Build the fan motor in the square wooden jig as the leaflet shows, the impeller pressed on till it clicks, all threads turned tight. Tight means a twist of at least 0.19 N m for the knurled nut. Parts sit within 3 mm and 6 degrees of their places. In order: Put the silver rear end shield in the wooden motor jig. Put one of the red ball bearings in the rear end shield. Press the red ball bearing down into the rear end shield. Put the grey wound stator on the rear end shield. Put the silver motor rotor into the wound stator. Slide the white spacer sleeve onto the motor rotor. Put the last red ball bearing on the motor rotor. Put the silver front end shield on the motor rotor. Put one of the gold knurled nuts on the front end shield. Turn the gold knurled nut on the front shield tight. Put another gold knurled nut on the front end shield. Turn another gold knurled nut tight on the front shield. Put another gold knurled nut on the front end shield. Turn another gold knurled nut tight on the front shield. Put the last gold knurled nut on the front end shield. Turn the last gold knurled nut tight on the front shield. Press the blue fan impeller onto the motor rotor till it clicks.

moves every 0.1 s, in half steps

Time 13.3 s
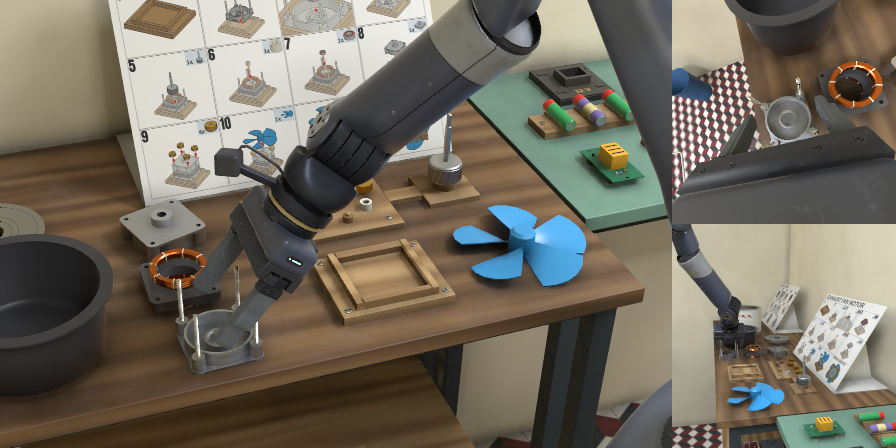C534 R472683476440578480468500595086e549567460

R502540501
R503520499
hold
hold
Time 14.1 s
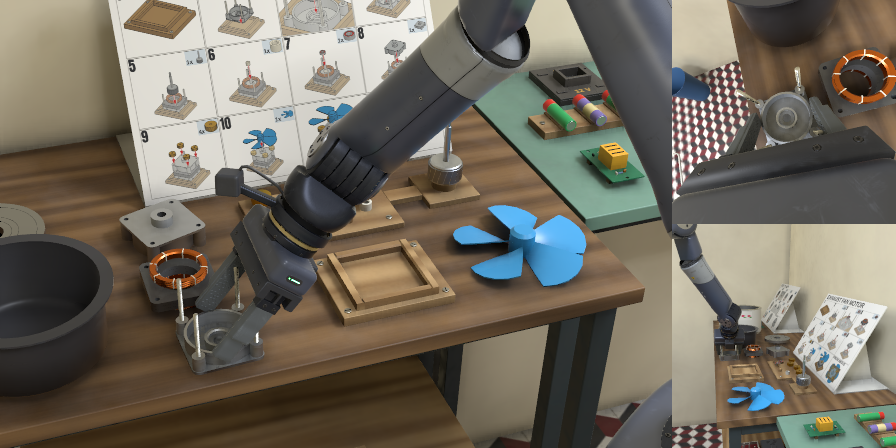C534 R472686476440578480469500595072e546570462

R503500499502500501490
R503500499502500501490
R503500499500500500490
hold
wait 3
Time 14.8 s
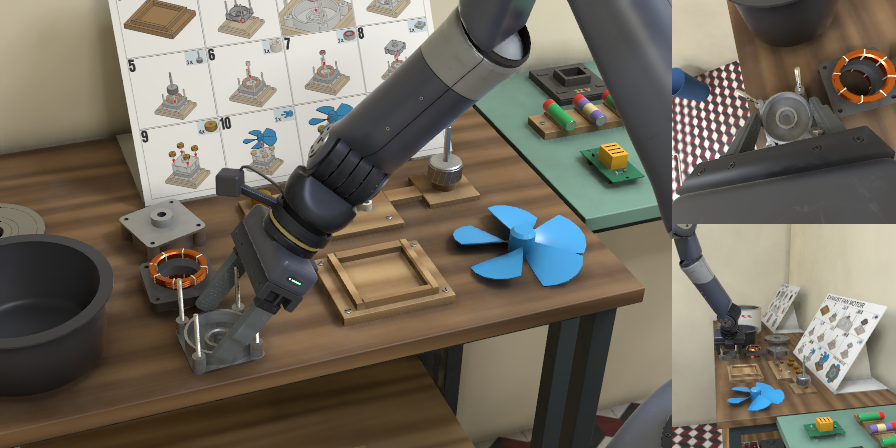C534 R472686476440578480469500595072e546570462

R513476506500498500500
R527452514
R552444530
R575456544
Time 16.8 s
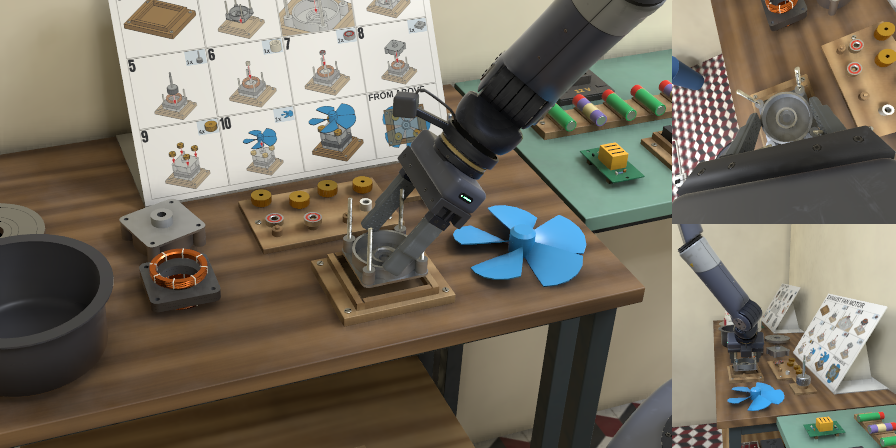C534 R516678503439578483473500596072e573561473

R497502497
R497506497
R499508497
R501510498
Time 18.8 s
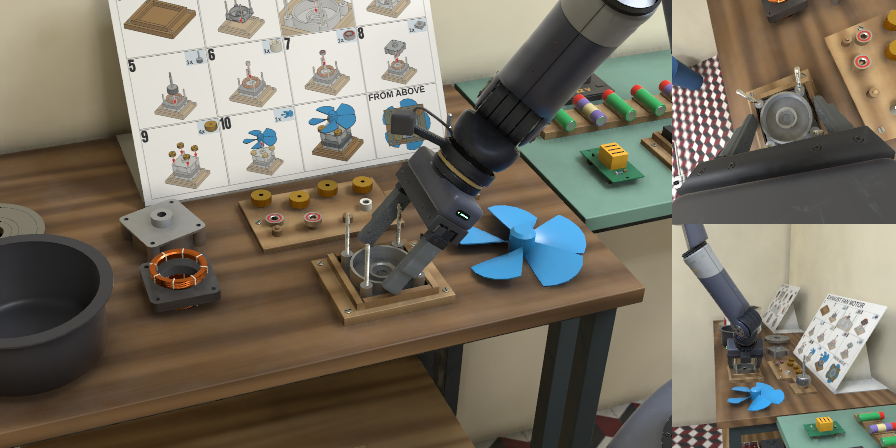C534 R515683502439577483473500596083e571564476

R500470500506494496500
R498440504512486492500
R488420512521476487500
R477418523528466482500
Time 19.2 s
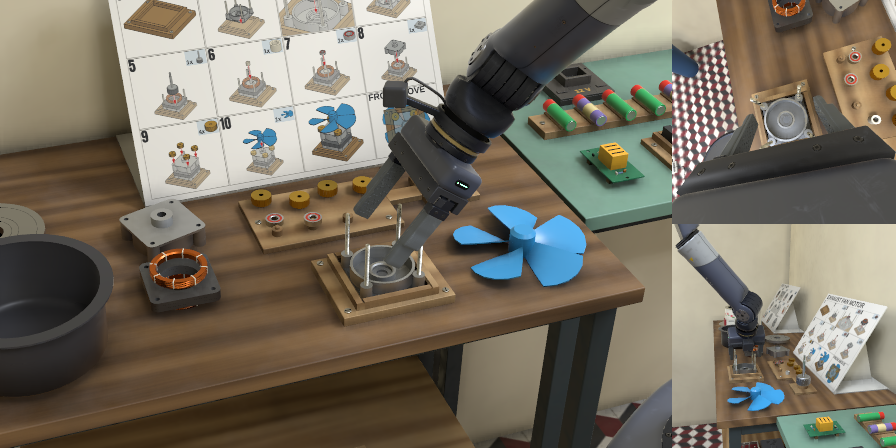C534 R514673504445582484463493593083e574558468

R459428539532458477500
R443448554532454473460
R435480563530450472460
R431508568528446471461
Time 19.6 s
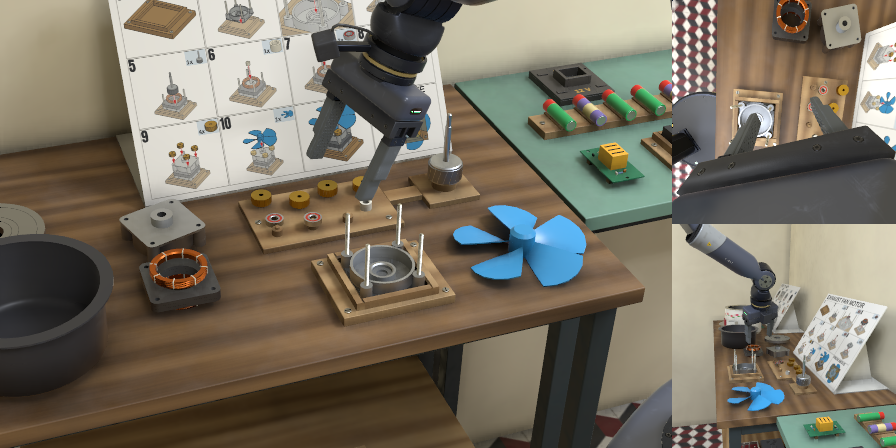C534 R503661515467594490431484571070e567560466

R429534567524446471500
R436550561521450472500
R450562550518454475500
R462570538512460477500
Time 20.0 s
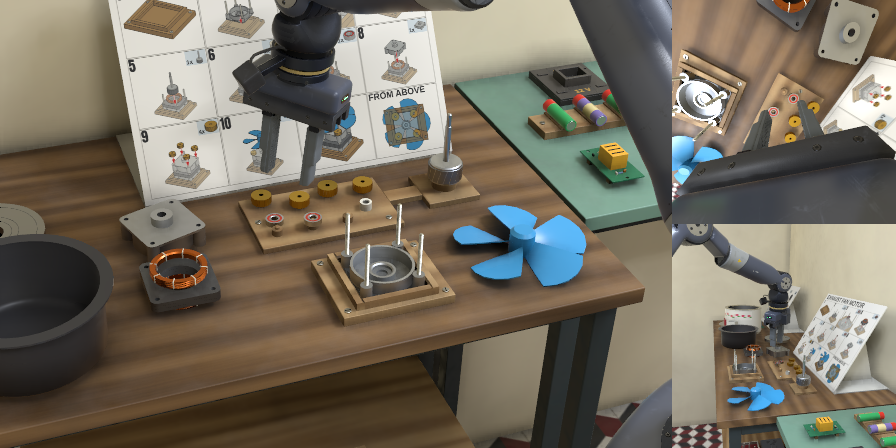C534 R489672528491600497407493537040e549577476

R480562522507472484500
R493548510504484491500
R500524504503492497500
R500508500
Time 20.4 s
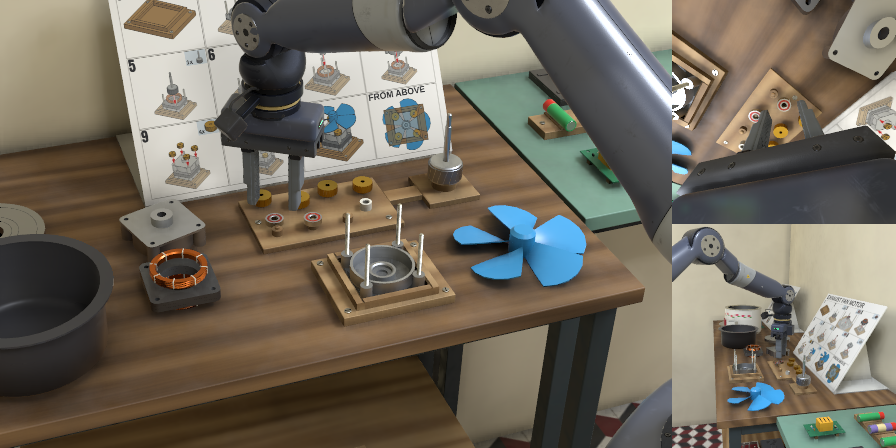C534 R486683531500600500402500522040e542587479

R501498498
hold
hold
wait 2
R503512499500500500491
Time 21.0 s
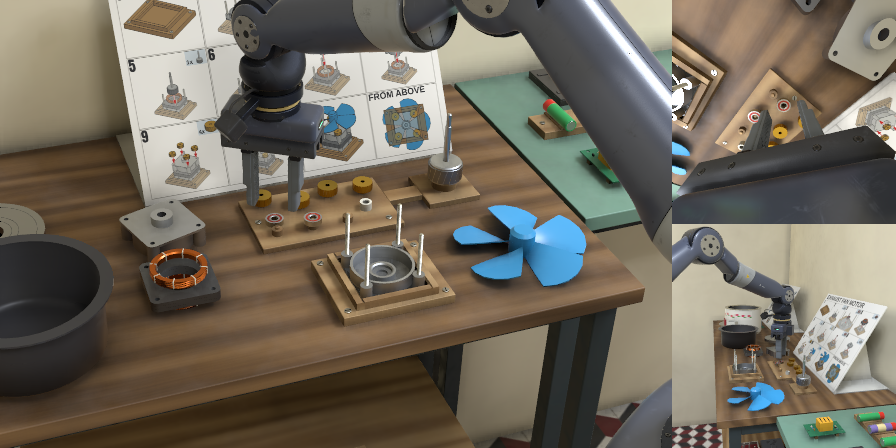C534 R485683531500600500402500522040e542587479

R502526501
R502528501
R503520499
R503510499
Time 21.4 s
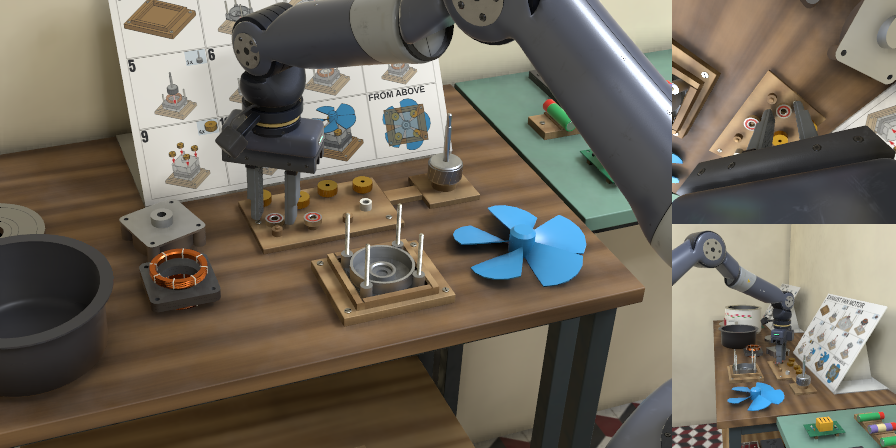C534 R486688531500600500402500522031e541589480

hold
hold
R503498499500500500469
hold
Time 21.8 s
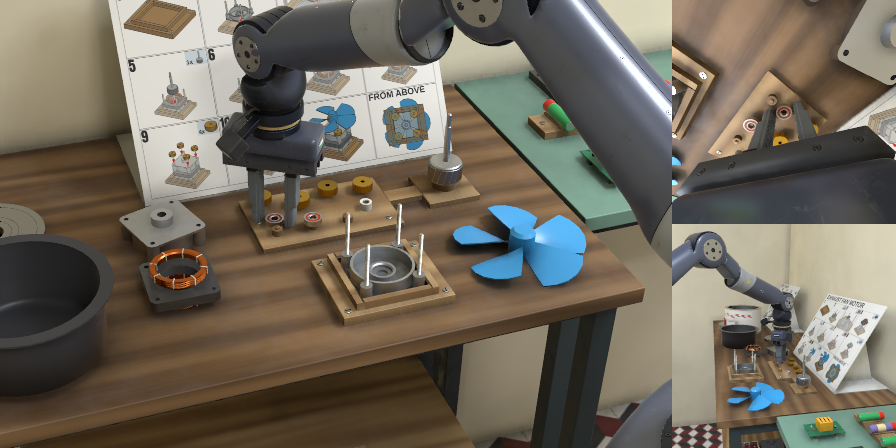C534 R486689531500600500402500522025e541589480

hold
R500498500
hold
hold
hold
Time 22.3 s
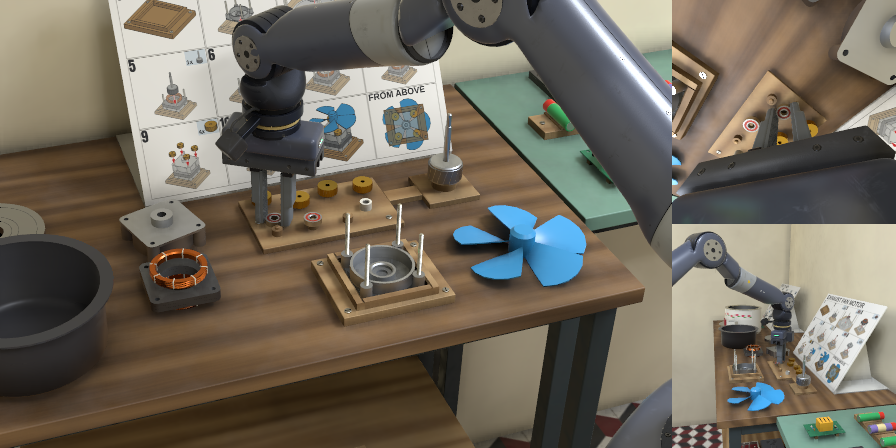C534 R486688531500600500402500522020e541590481

R506470496
R510440491
R525420478
R540416465
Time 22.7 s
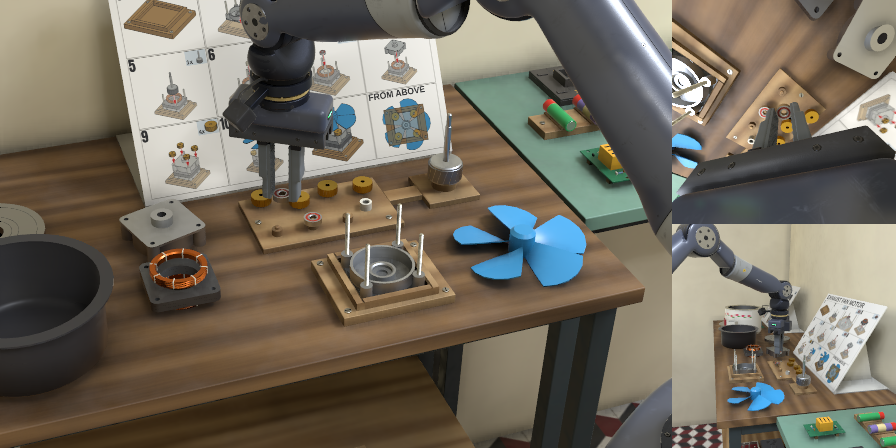C534 R489676528500600500402500522020e544582477

R553418454
R562432444
R570450435
R577470429
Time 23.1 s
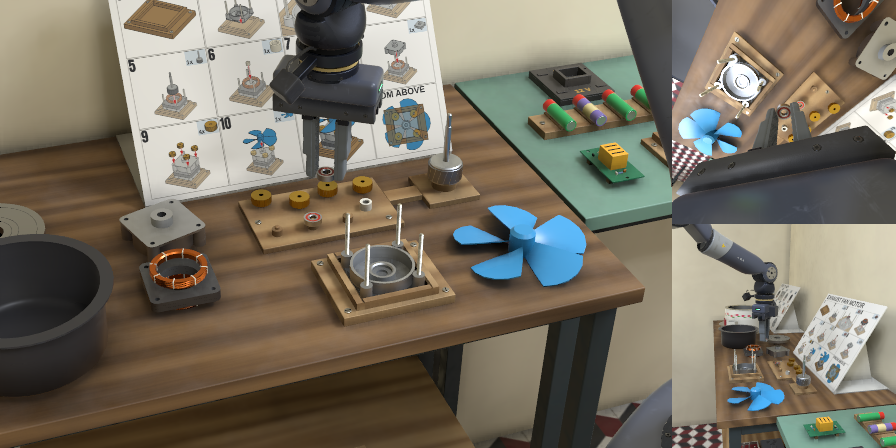C534 R503662515499600501402499522020e557565466

R575504435498502499500
R569536438
R550564456
R531578474
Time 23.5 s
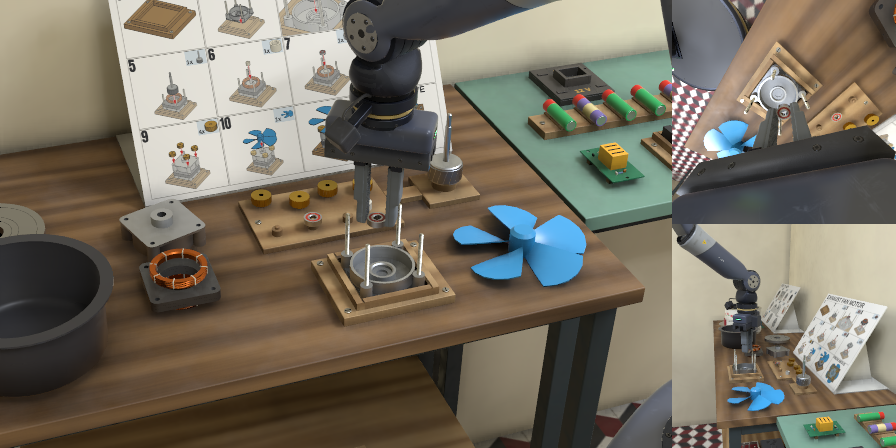C534 R516672504500600500403500523020e564558459

R514570489
R507550494
R503526497
hold
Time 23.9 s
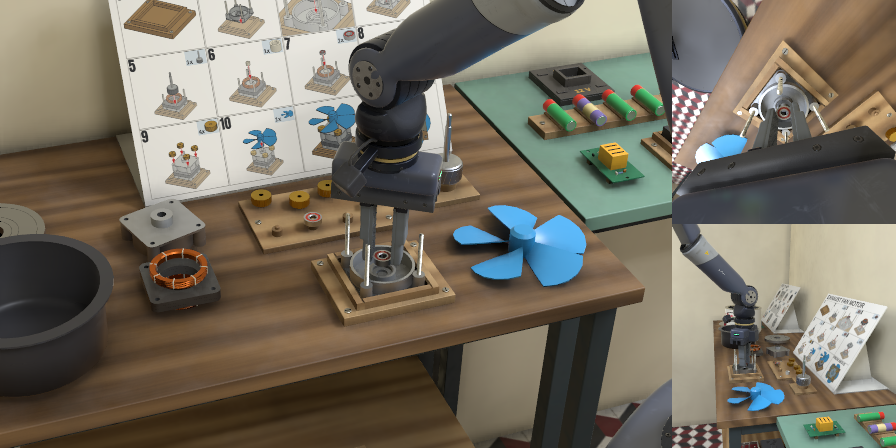C534 R517682503500600500403500523020e560562463

hold
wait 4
R500500500
R501504498
R501506498498500499500
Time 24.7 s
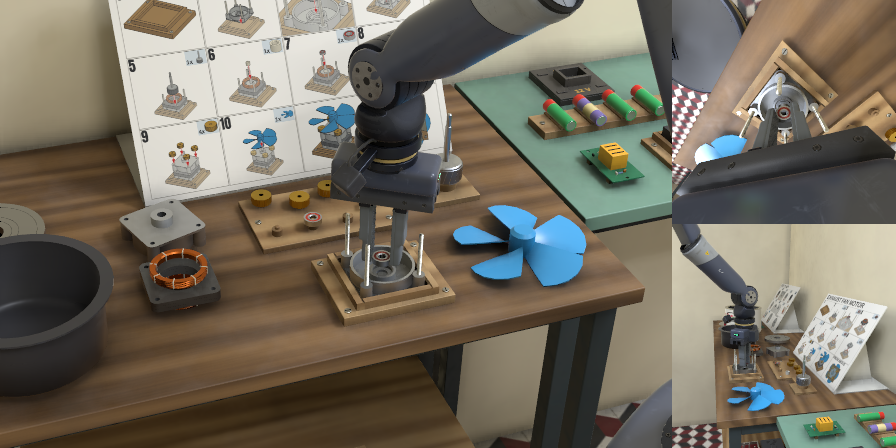C534 R517682503500600500403500523020e560562463

R503508499
R503510499
R503512499
R501510498
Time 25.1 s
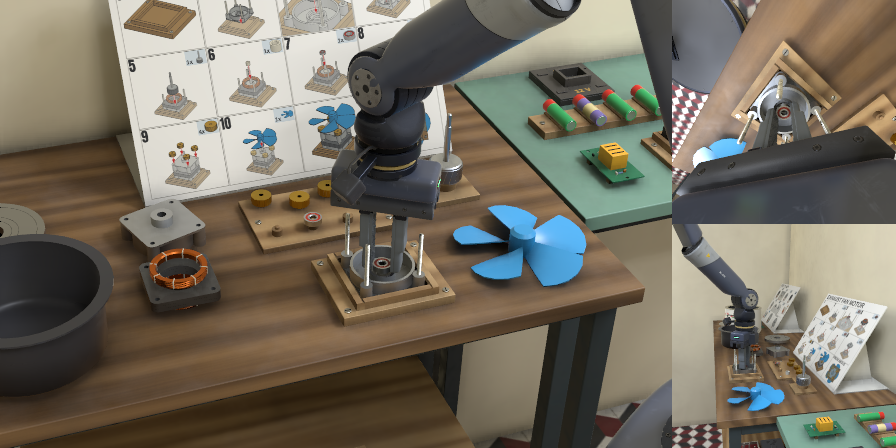C534 R517684503500600499403501523020e559563464

R500508500
hold
hold
R500500500500500500510
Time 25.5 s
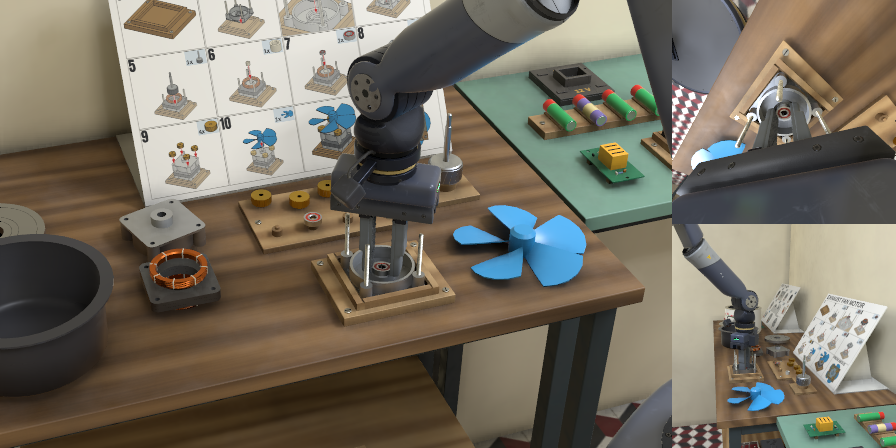C534 R517685503500600499403501523020e558564465

R500498500500500500508
hold
hold
hold
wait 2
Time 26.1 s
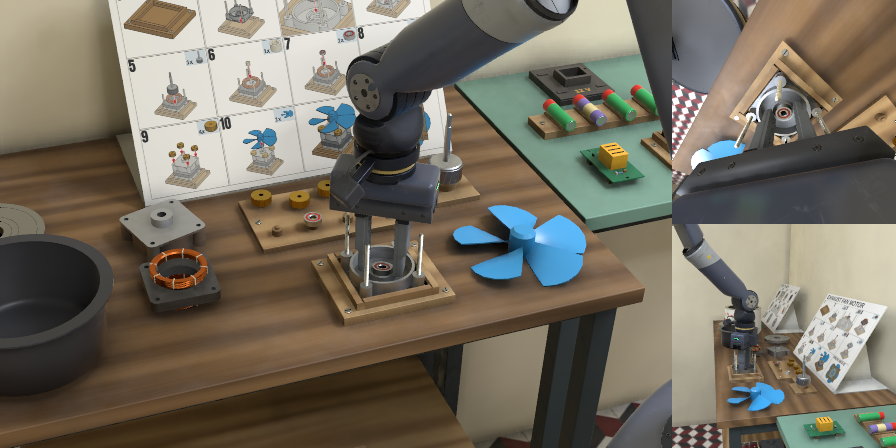C534 R517685503501600499403501523028e558564465

R502490496
R502484496500500500486
R500488496
R500496496
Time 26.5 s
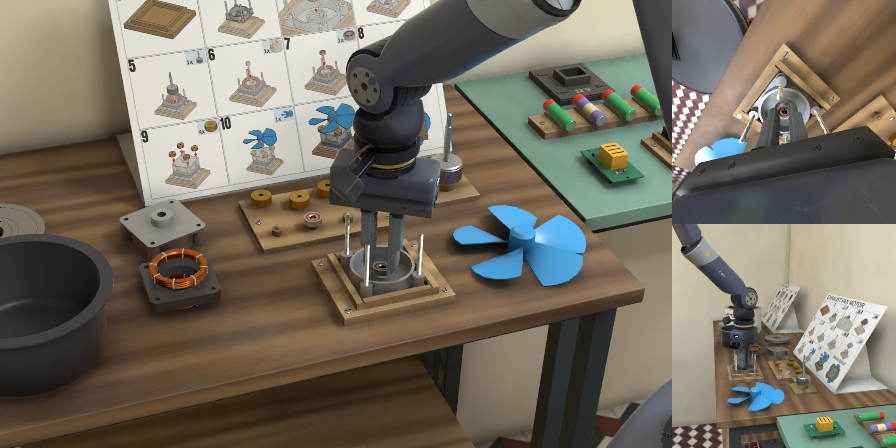C534 R517683502501600499403501523014e559562464

hold
hold
R501498498500500500486
hold
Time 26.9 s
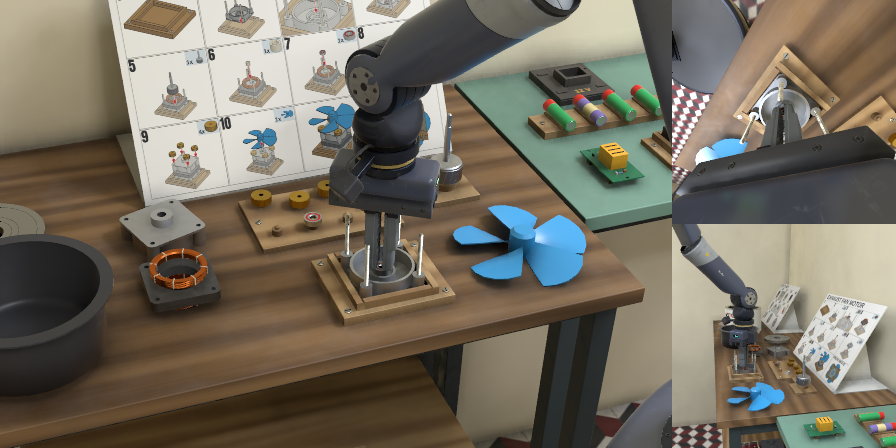C534 R517683502501600499403501523001e559562463

hold
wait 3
R503500499
R503504499
R502506501
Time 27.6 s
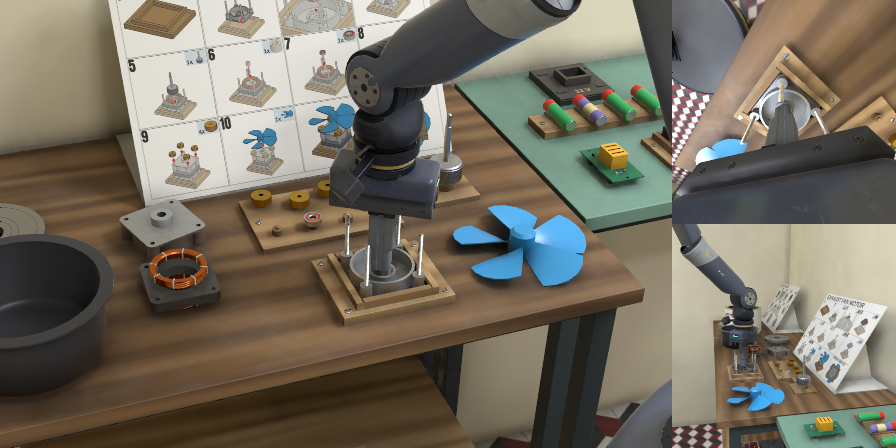C534 R517683502501600499403501523000e559562463

R502506501
R502504501
R502504501
R502504501
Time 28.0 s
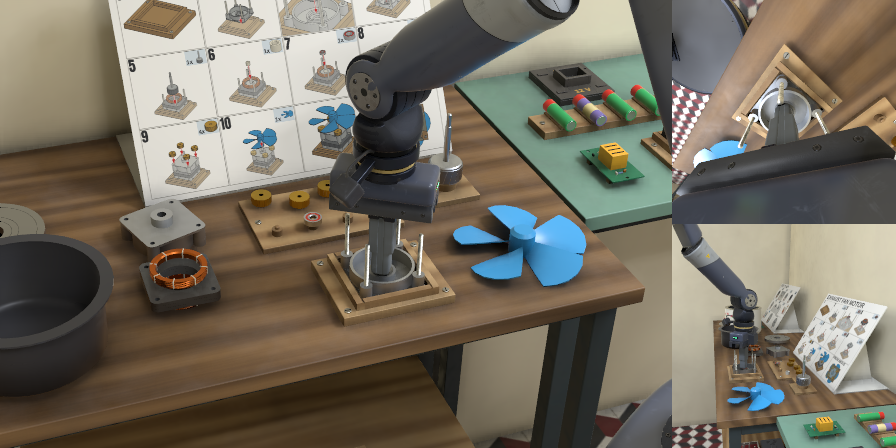C534 R517685502501600499403501523000e558563464

hold
hold
R502492501499500502510
R502484501499500502522
R502472501
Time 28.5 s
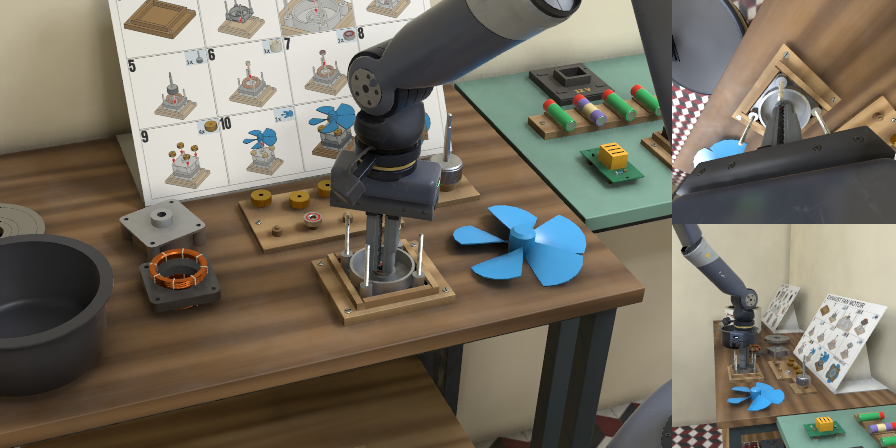C534 R517683502500600498403500523009e559562464

R500466500500500500523
R502464501
R502466501
R502478501
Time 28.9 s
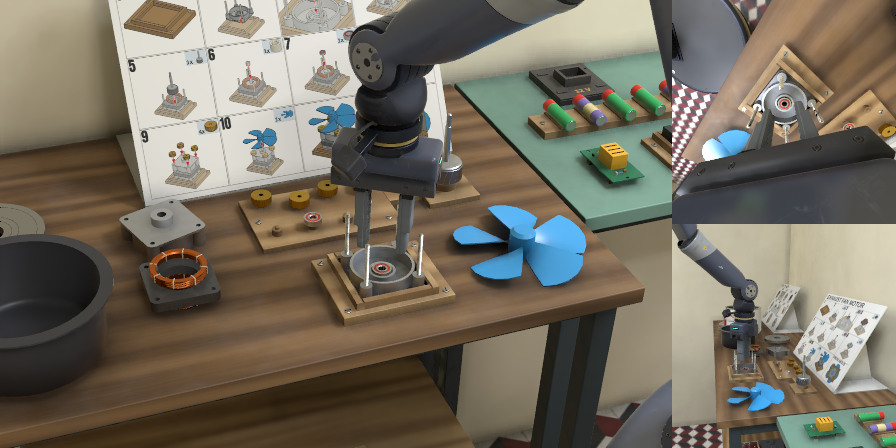C534 R517676502500600499403500523032e562560461

hold
hold
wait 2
R500472500502502501500
R492446499500508504500
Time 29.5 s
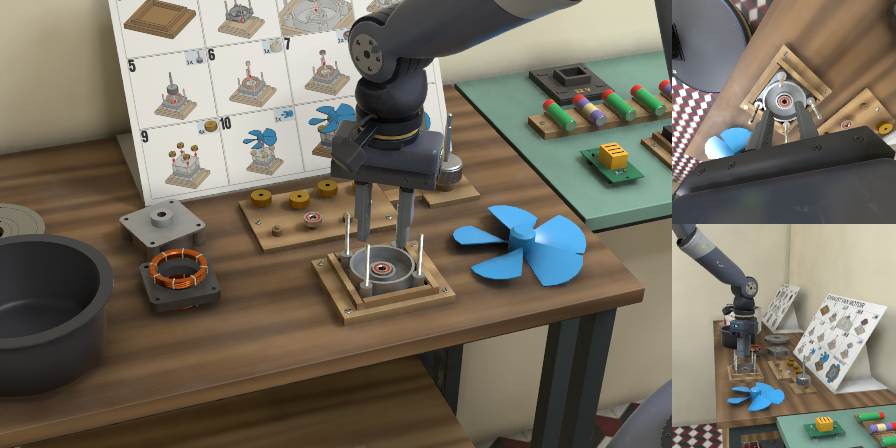C534 R517673502500600499403500524032e564558459

R459444495496522514500
R420462493492538523540
R398484492487552529540
R391500494483560534540
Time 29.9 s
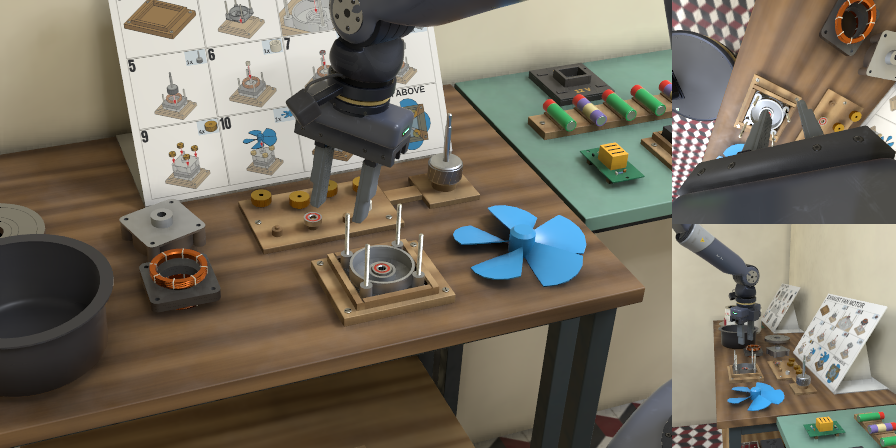C534 R502665501484599496414488549044e563558458

R395510495478562534540
R402514494476562535540
R402520494471562535532
R401524496469560535500
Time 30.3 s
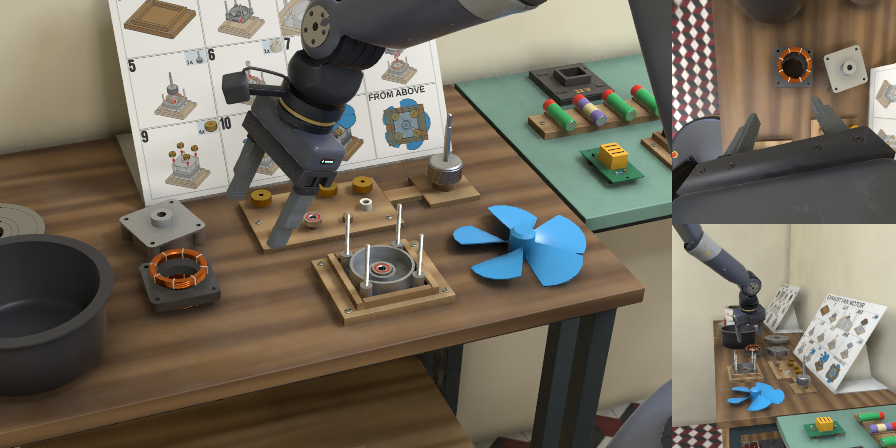C534 R479668499458590492449484585080e556563462

R406528496468554532500
R415532495470546528500
R437534499478532521500
R463530499485520513500
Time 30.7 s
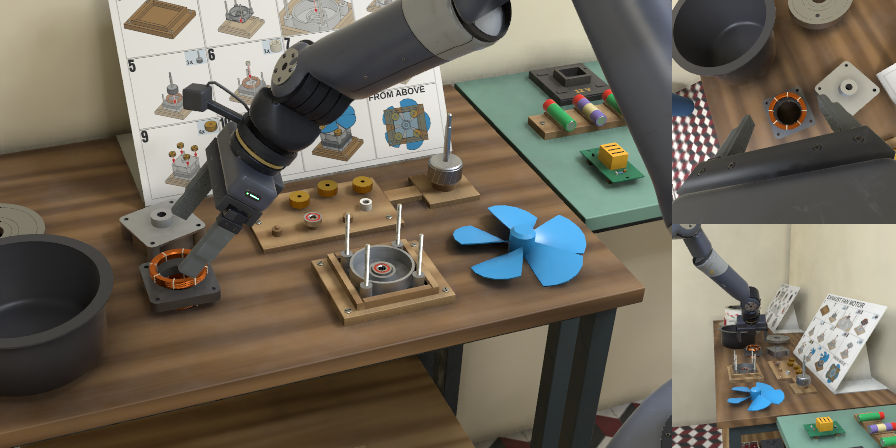C534 R461675499439579492483497598094e547571466

R483516499492510508500
hold
R502500501
hold
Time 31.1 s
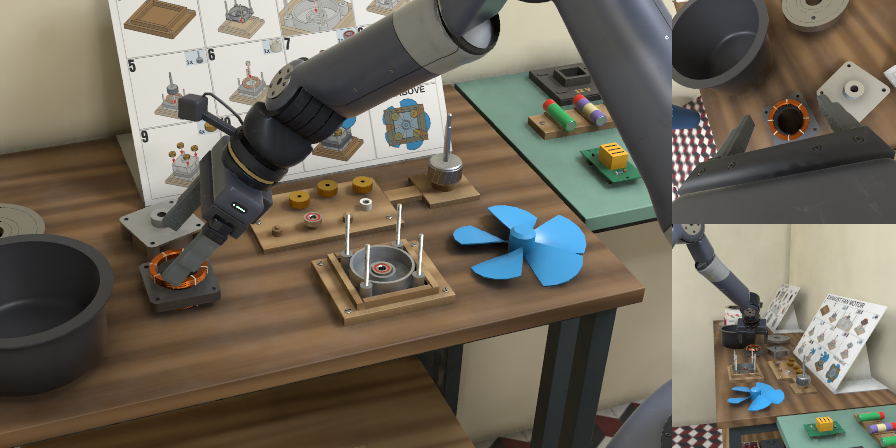C534 R459677498436576492487500599094e545574467

hold
R503498499
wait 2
R503522499
R502544501
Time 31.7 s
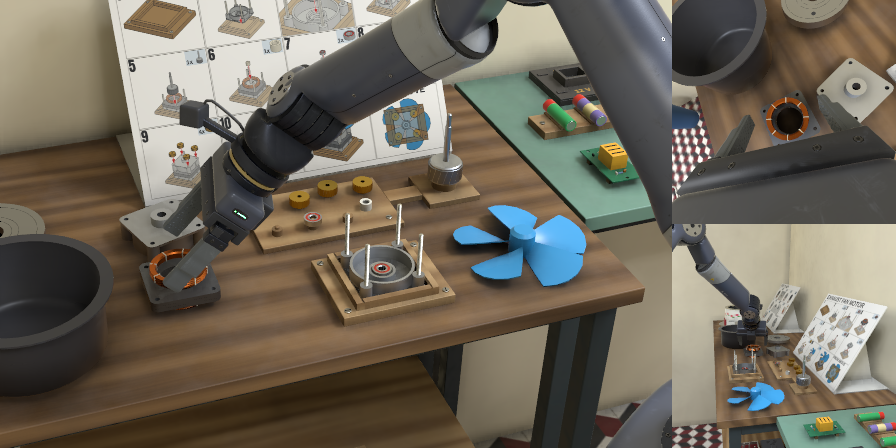C534 R459681498436576492487500599094e545574467

R502546501
R502532501499502502500
R503518499
R503506499500500500500
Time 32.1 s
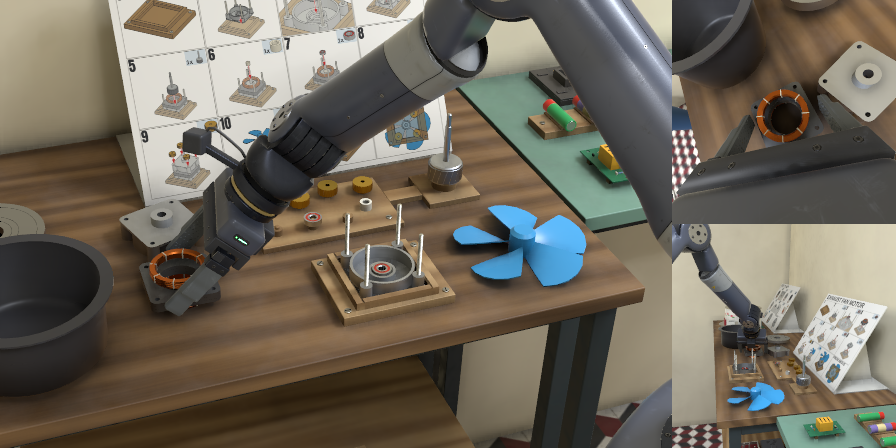C534 R459687499435576492488500599094e542579470

R503498499
R503496499500500500460
R503496499500500500460
R501498498500500500460
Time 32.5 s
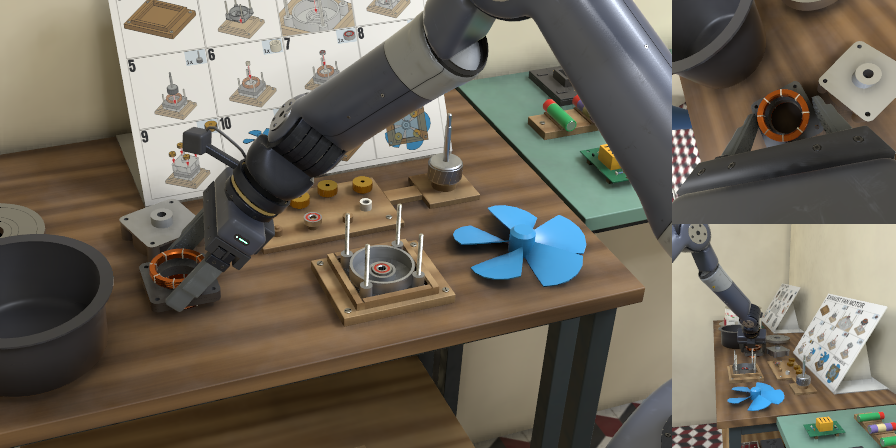C534 R459687499436576492488500599078e542579470

R500498500500500500460
R500498500500500500490
R500498500500500500490
R503498499500500500490
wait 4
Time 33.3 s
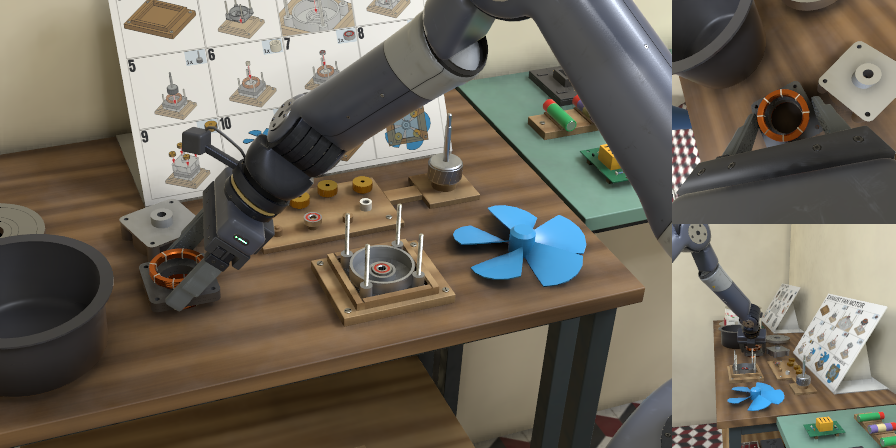C534 R459687499436576492488500599078e542579470

R509470500500498500500
R518442499500496500500
R540420503
R568416504499496502500
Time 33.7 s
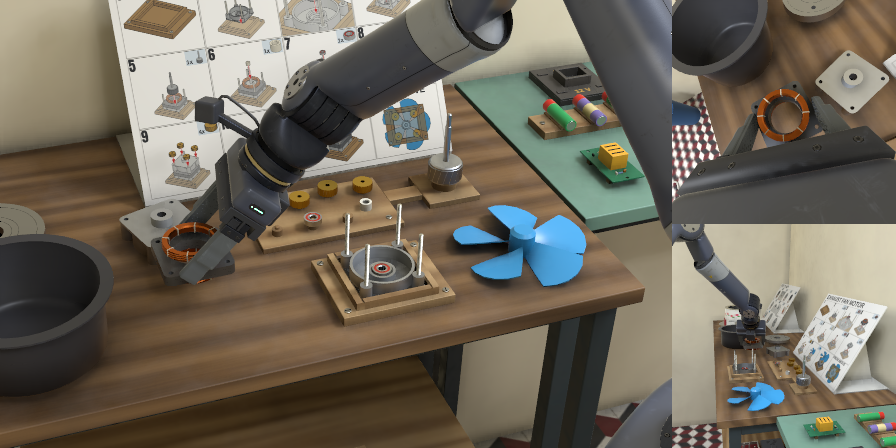C534 R465676499436577491486500599078e547572467

R586422507
R595438507502496501500
R602450506
R606458507
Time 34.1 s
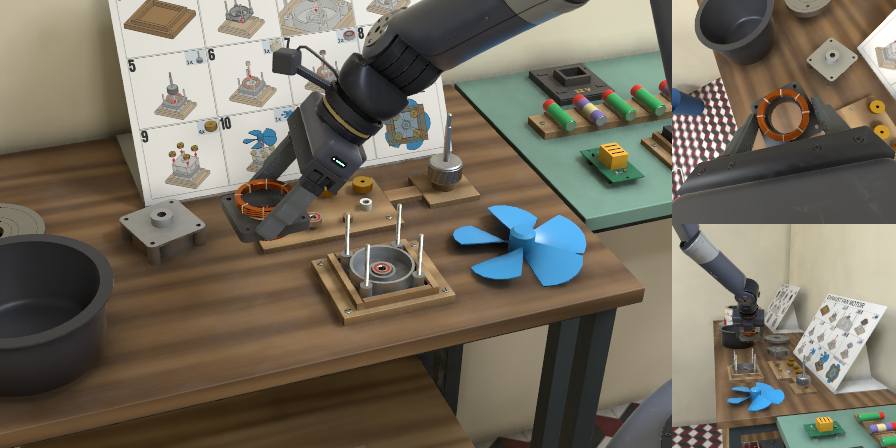C534 R486664500436576490484500599078e563560463

R606468507500500500500
R608476508500502500500
R604490507500504500500
R593506506502506501500
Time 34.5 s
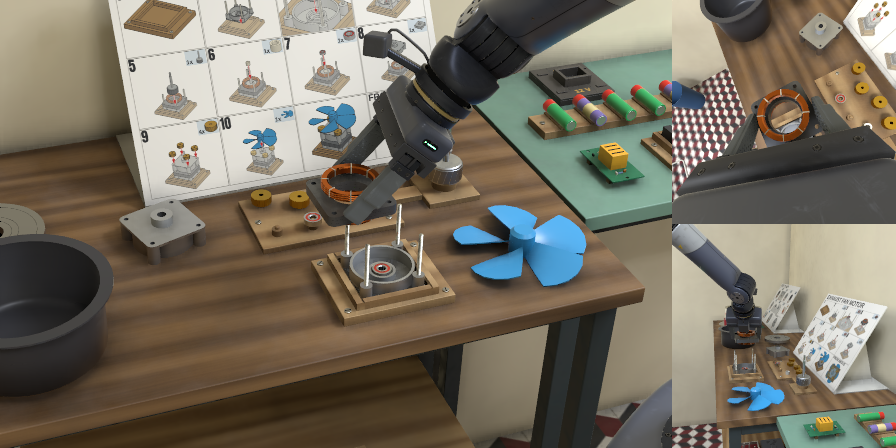C534 R509661502436577491485500599078e576554459

R566522505
R536528503500502500500
R514520502
hold
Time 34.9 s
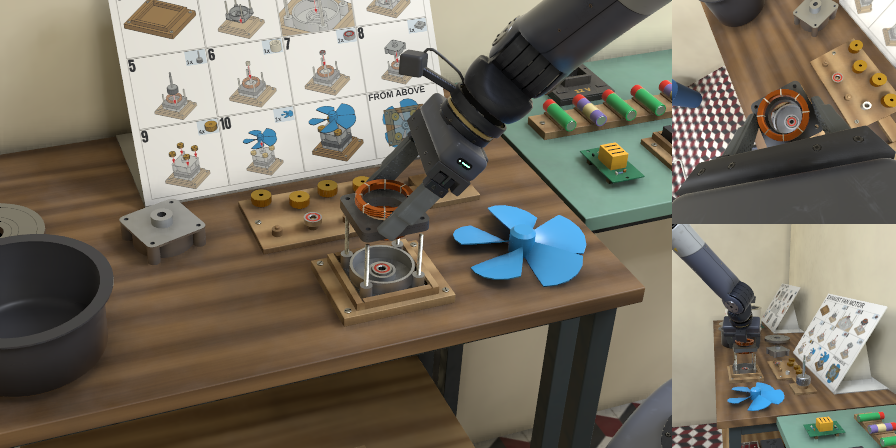C534 R515666503436577492487500599078e579554461

hold
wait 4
R503498499
R503500499500502500500
R503504499
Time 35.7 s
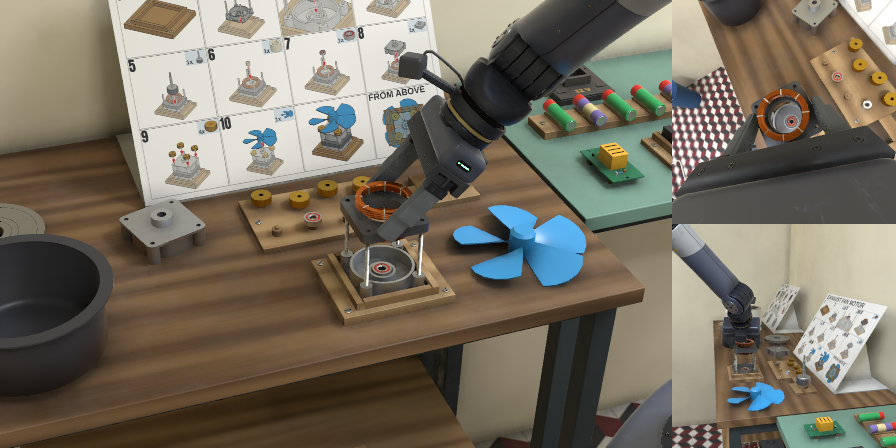C534 R515666503436577493488499599078e578554462

R503506499
R502506501
R502506501
R503506499
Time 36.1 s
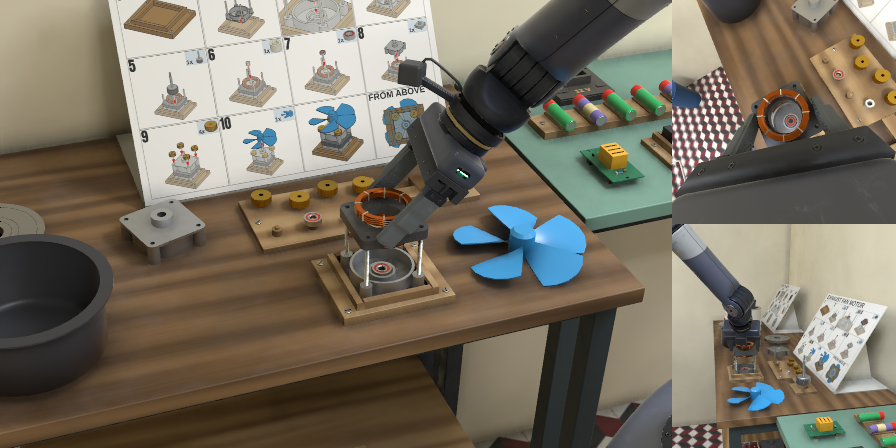C534 R515669503437577493488500599078e577555463

R503508499
R503508499
R503506499
R503506499
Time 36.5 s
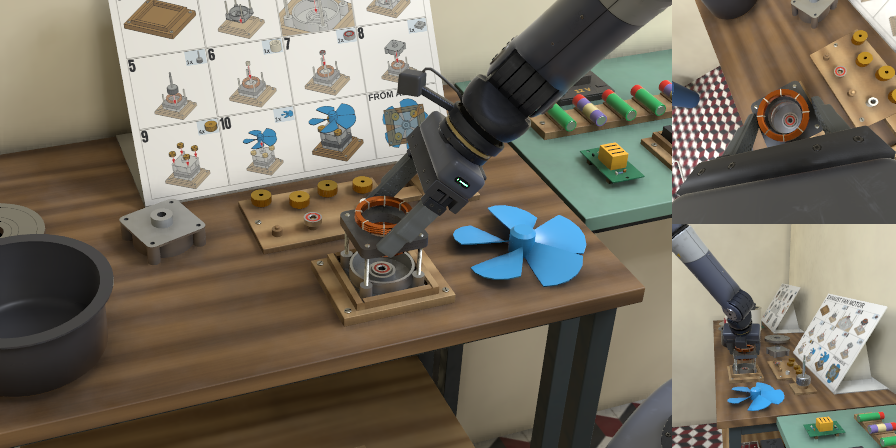C534 R515671503436577493488499599078e577556465

R503506499
R503506499
R503506499
R502506501
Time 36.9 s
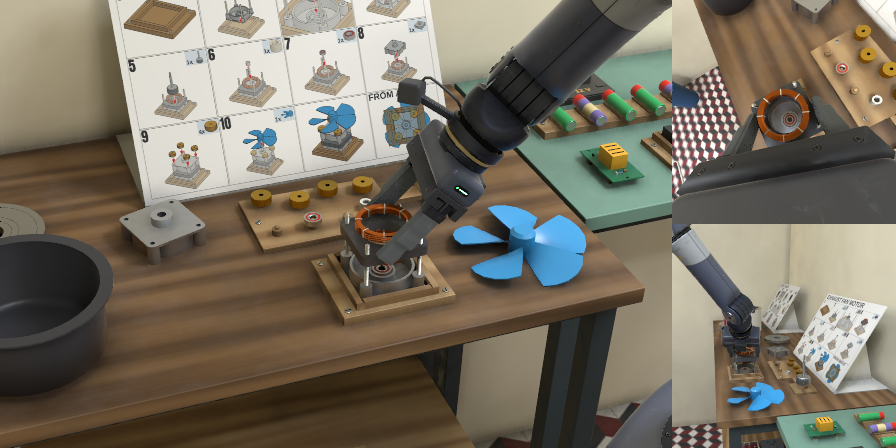C534 R515674503437577493488500599078e576558467

R502506501
R503506499
R503506499
R501510498
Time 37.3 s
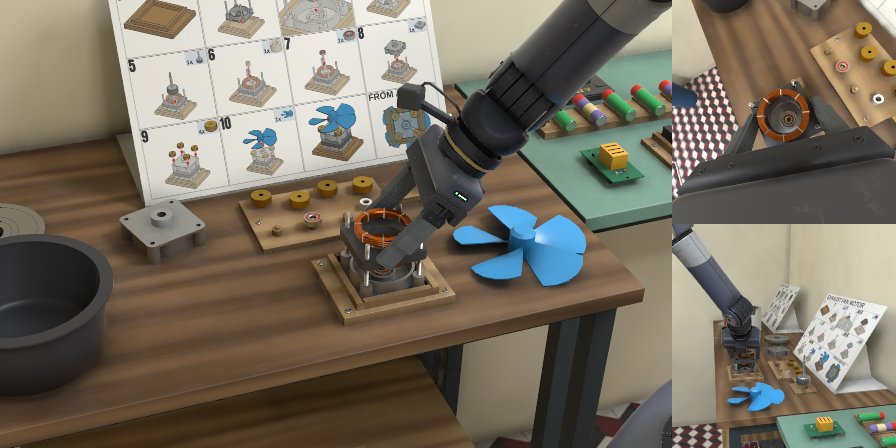C534 R515675503437577493488499599078e575558468

R501514498
R502496501
R503492499
hold
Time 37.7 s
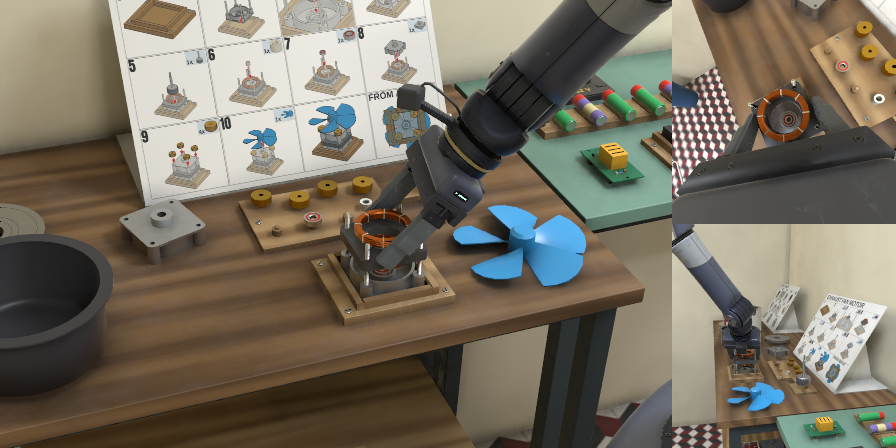C534 R515676503437577493488500599078e575559468

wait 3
R501496498
R501498498
R501502498
R501506498
R501510498500500500500
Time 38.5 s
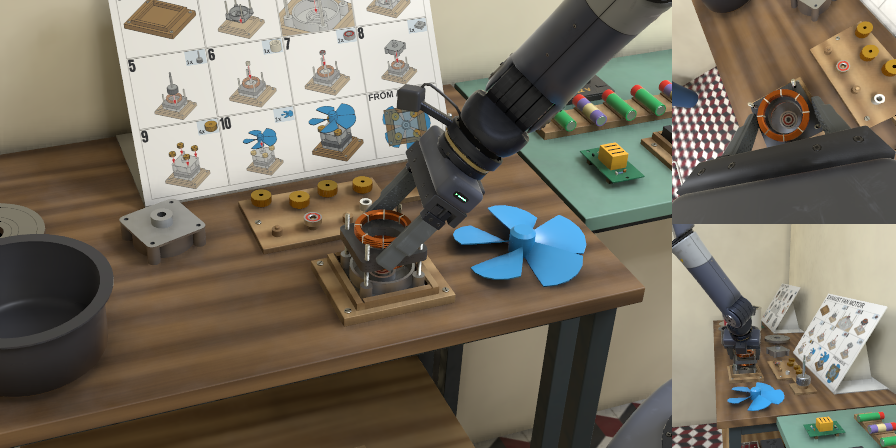C534 R515676503436577493488499599078e575559468

R501514498
R501494498
hold
hold
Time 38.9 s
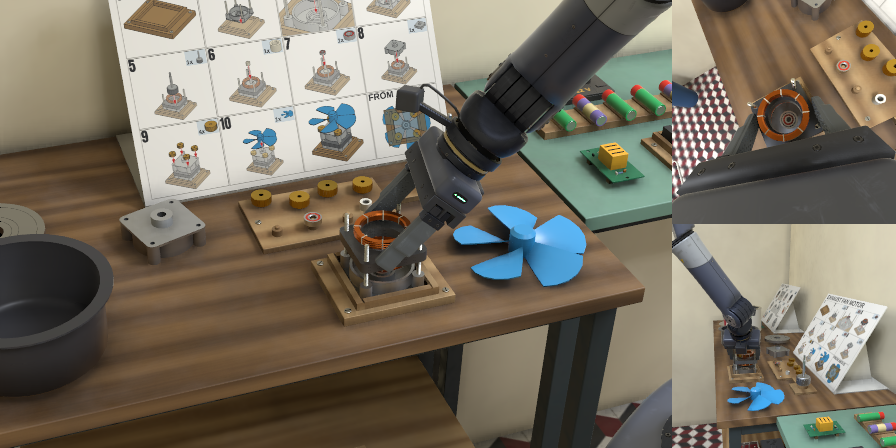C534 R515676503437577493488499599078e575559468

hold
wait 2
R503496499502500501500
R503500499
R501502498501500503500
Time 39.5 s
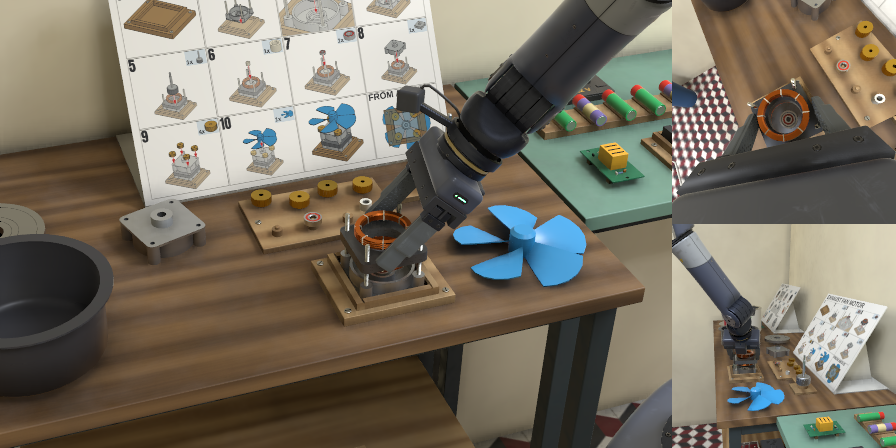C534 R515676503437577493488499599078e575559468

R501506498
R502510496
R503496499
hold
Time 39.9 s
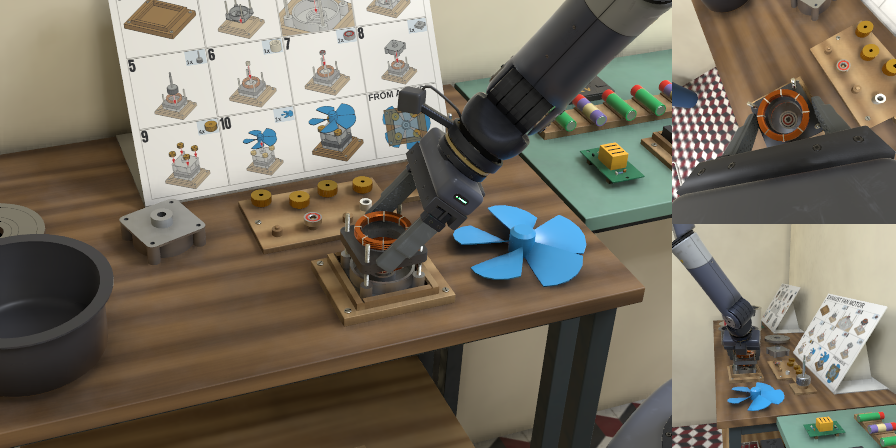C534 R515676503436577493488499599078e575559469

R501496498
R501496498
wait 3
R501498498
R502500496501500503500
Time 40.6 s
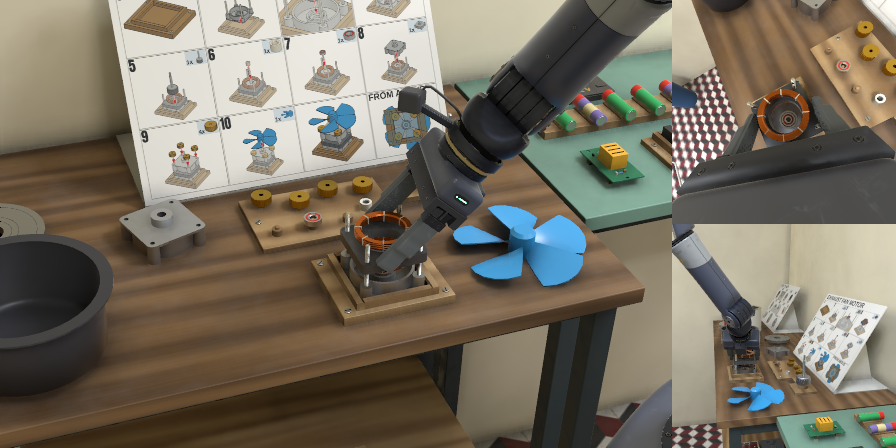C534 R515676503436577493488499599078e575559468

R502504496
R502510496
R502514496
R501496498
